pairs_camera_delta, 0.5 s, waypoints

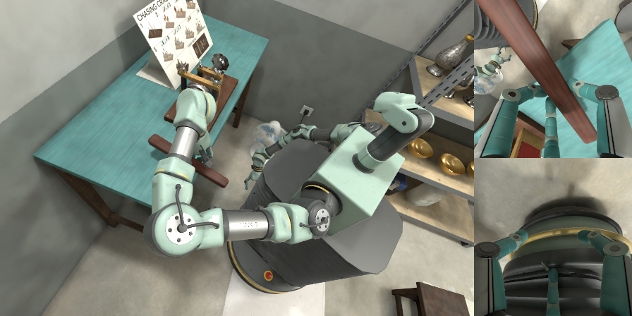R 115 201 1447, -7 87 49, 96 19 -19, 90, tips 0 -53 147, 45 26 147, -46 27 147. L -140 7 738, -18 53 83, -51 67 -54, 27, tips 0 33 147, 11 -11 142, -11 -11 143. Base. Camera 1522, 18 -53 -83

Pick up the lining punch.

R: position x=-25 y=+0 z=-5 grip=+1 thumb thumb_x=+0 thumb_y=+0 thumb_z=+0 index index_x=+0 index_y=+0 index_z=+0 middle middle_x=+0 middle_y=+0 middle_z=+0 | L: position x=+0 y=+0 z=-1 rotation rx=+0.0 ry=-0.1 rz=+0.1 grip=-15 thumb thumb_x=+0 thumb_y=-31 thumb_z=-15 index index_x=+4 index_y=+18 index_z=-4 middle middle_x=-2 middle_y=+20 middle_z=-5 | base forward=+0 left=+0 turn_left=+0.0
